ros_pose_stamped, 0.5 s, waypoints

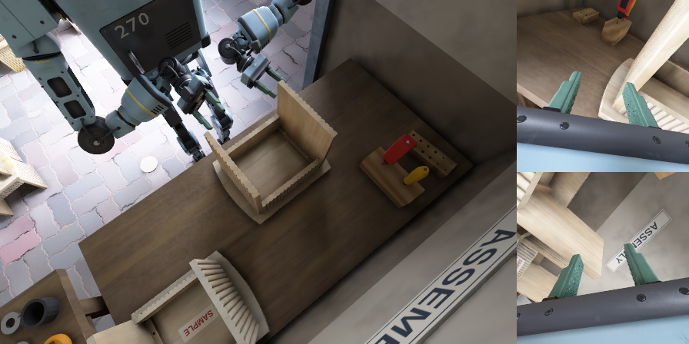R 368 -7 222, 99 8 -8, -2 82 57, 58. L 343 248 124, 89 33 -30, 38 -92 13, 58. Base. Camera 798 -108 880, -30 15 -94, 58 81 -6
right_pose: {position: {x: 0.3684, y: -0.0069, z: 0.2223}, orientation: {x: 0.192, y: 0.709, z: 0.231, w: 0.637}}
right_gripper: {position: 0.0577}
left_pose: {position: {x: 0.3432, y: 0.2485, z: 0.1241}, orientation: {x: -0.782, y: -0.195, z: -0.589, w: 0.067}}
left_gripper: {position: 0.0584}
base: {forward: 0.0000, left: 0.0000, turn_left: 0.000}

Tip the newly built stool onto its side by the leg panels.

right_pose: {position: {x: 0.3639, y: -0.0481, z: 0.1334}, orientation: {x: 0.020, y: 0.652, z: 0.045, w: 0.757}}
left_pose: {position: {x: 0.3551, y: 0.2103, z: 0.1277}, orientation: {x: -0.708, y: -0.022, z: -0.706, w: 0.019}}
base: {forward: -0.0001, left: 0.0000, turn_left: 0.000}
